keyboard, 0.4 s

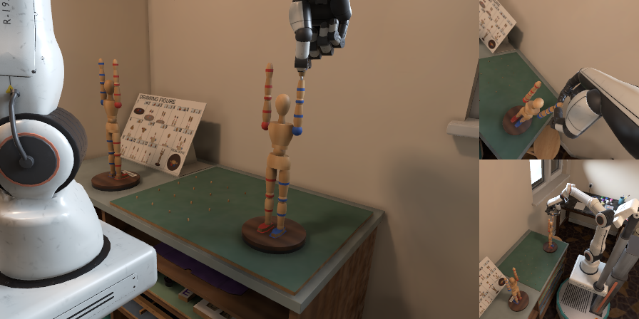R 136 25 732, 1 100 0, 34 0 94, 3, tips 24 49 154, 26 81 157, 9 64 89, -14 61 80, -31 59 72. Base. Camera 435, 1 29 96, 100 -4 0

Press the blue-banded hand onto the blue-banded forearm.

> a1 f4 x3
